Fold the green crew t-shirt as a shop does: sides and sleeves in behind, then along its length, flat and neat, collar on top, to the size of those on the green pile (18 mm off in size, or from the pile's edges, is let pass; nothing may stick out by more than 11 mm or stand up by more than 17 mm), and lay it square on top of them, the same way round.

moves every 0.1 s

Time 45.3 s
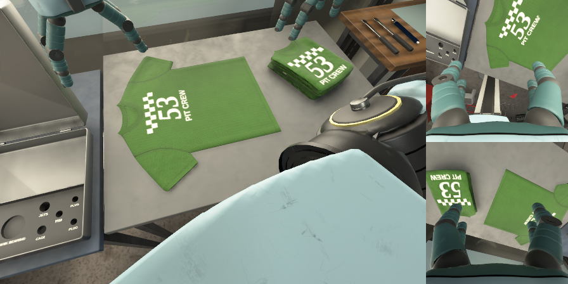C561 R548565355500600500422500438112t519434631i519566631m481566631r481434631e598526299 L451561320500600500578500562112t519566631i519434631m481434631r481566631e421518250 E462561

R500499498 L500499498
R500497498 L500497498
R500491498e500493501 L500492498e501493501
R500483498e500484501 L500483498e501484501
R500474498e500476501 L500474498e501476501
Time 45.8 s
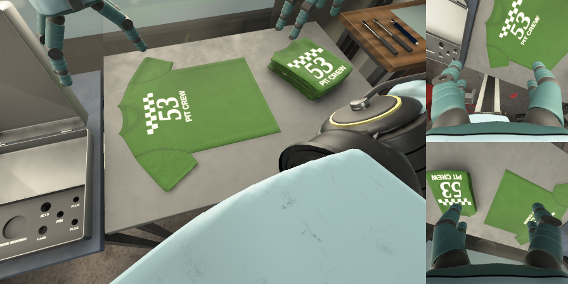C561 R555564360500600500421500438112t519434631i519566631m481566631r481434631e605525304 L458559325500600500579500562112t519566631i519434631m481434631r481566631e428517255 E462561

R500467498e499472502 L500467498e503471501
R500465498e499471502 L500465498e503470501
R500466499e499470502 L500466498e503470501
R500469499e499471501 L500470498e502472501
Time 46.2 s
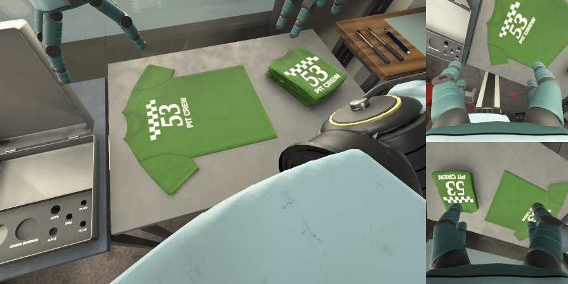C561 R553555356500600500421500438112t519434631i519566631m481566631r481434631e603517300 L456550321500600500579500562112t519566631i519434631m481434631r481566631e427509251 E462561

R499472499e499473501 L499473499e501473501
R499472498e500473501 L499473499e501474501
R500472498e500473501 L499472498e501473501
R500473498e500473501 L500473498e501473501
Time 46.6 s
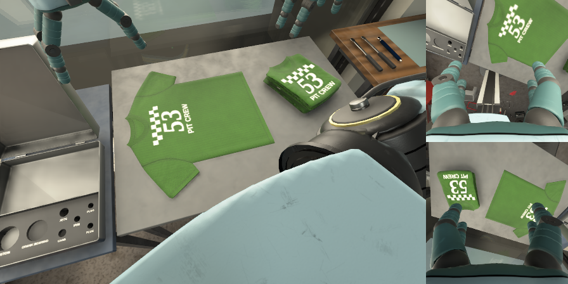C561 R549558359500600500422500438112t519434631i519566631m481566631r481434631e599520303 L452553323500600500578500562112t519566631i519434631m481434631r481566631e423512253 E462561

R500478498e500473500 L500478498e499475501
R500486498e500481500 L500486498e499483501
hold
hold
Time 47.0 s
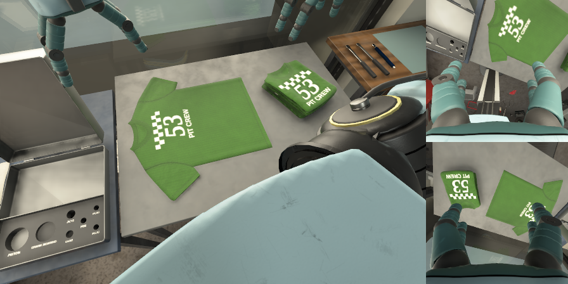C561 R552560355500600500422500438112t519434631i519566631m481566631r481434631e602521299 L455556319500600500578500562112t519566631i519434631m481434631r481566631e426513249 E462561

R500498499
hold
hold
hold
B500499498
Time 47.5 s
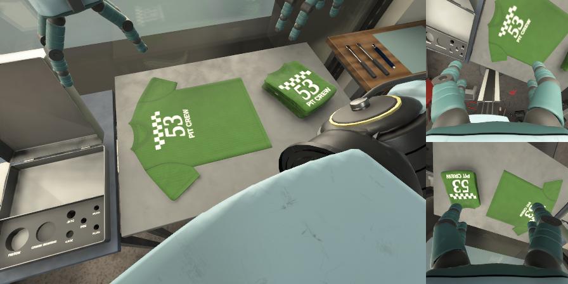C561 R552560355500600500422500438112t519434631i519566631m481566631r481434631e602521299 L455556319500600500578500562112t519566631i519434631m481434631r481566631e426513249 E462561

B500496488
B501491472
R502500499 B502485455
B502480443
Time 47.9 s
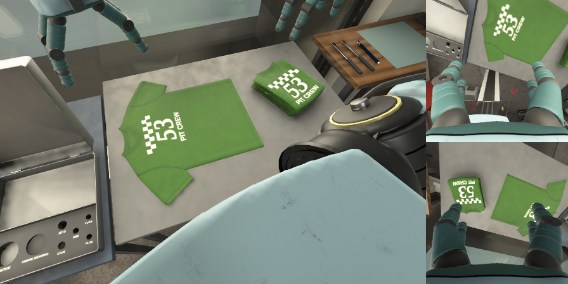C561 R553564355500600500420500440112t519434631i519566631m481566631r481434631e602525298 L455559321501600500580500560112t519566631i519434631m481434631r481566631e425517253 E462561

B501477435
B501476430
B501477430
B501479436
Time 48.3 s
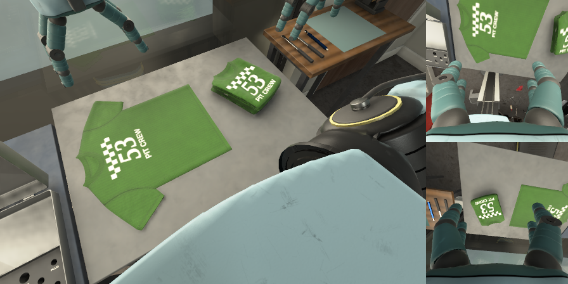C562 R553563358500600500420499440112t519434631i519566631m481566631r481434631e601524300 L456558325500600499580500560112t519566631i519434631m481434631r481566631e424516255 E462561

B501482445
B501486457
B501491473
B502496489
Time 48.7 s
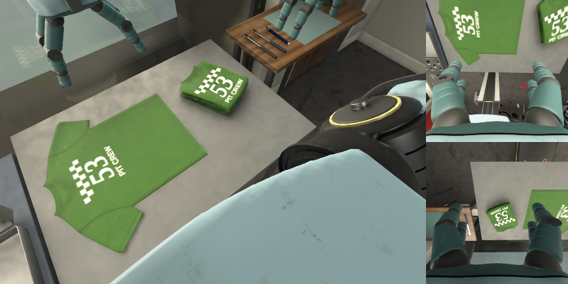C561 R551561360500600500422500437112t519434631i519566631m481566631r481434631e601522304 L454557323500600499578500563112t519566631i519434631m481434631r481566631e424514253 E462561

B509499499
B521500501
B534500501
B542500500
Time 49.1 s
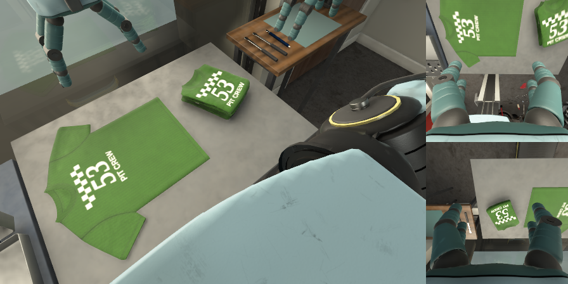C560 R545561362500600500421500439112t519434631i519566631m481566631r481434631e594523308 L448557328500600500579500561112t519566631i519434631m481434631r481566631e417515260 E462561

B544500500
B540500500
B531500500
B518500500
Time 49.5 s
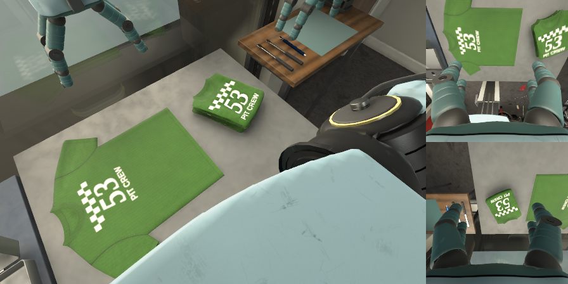C562 R548561360500600499421500439112t519434631i519566631m481566631r481434631e599521301 L451557325500600499579500561112t519566631i519434631m481434631r481566631e421513254 E462561

hold
hold
hold
hold
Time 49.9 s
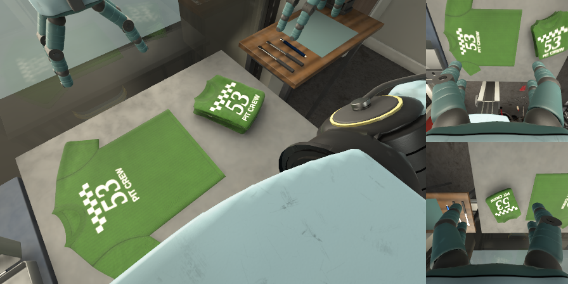C561 R550562359500600500421500438112t519434631i519566631m481566631r481434631e599523303 L453557323500600500579500562112t519566631i519434631m481434631r481566631e422515254 E462561

hold
hold
hold
hold
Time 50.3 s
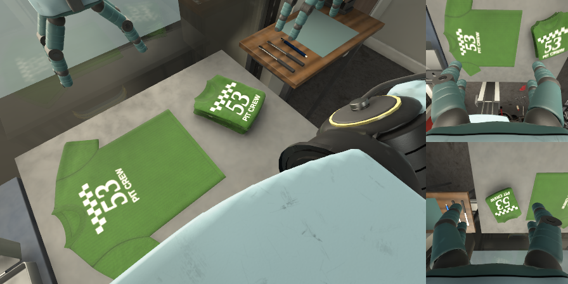C561 R550562359500600500421500438112t519434631i519566631m481566631r481434631e599523302 L452558324500600499579500562112t519566631i519434631m481434631r481566631e423515254 E462561

hold
hold
hold
hold
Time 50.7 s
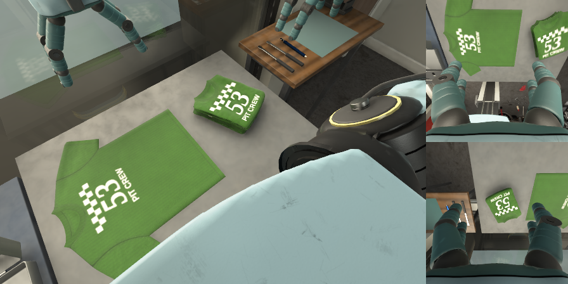C561 R549562360500600500421500438112t519434631i519566631m481566631r481434631e599523303 L452558324500600500579500562112t519566631i519434631m481434631r481566631e422515255 E462561

E508501
E532503
E566506
E598508
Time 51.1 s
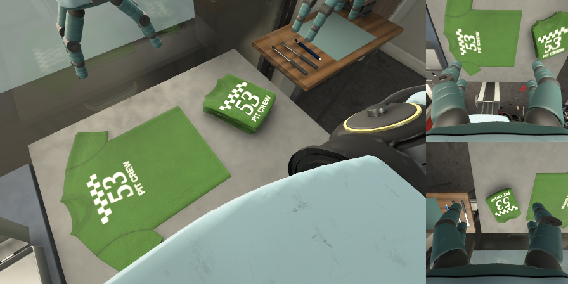C562 R558562356500600500417500444112t519434631i519566631m481566631r481434631e604523296 L458558327500600500583500557112t519566631i519434631m481434631r481566631e424515259 E468562

E615509
E613509
E591508
E557505
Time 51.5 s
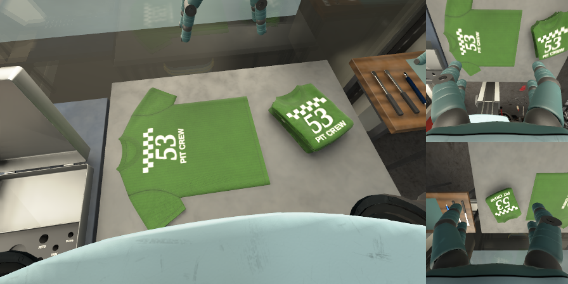C564 R606562317500600500401500486112t519434631i519566631m481566631r481434631e621523244 L504558336500600500599500514112t519566631i519434631m481434631r481566631e444515290 E494564

hold
hold
hold
hold
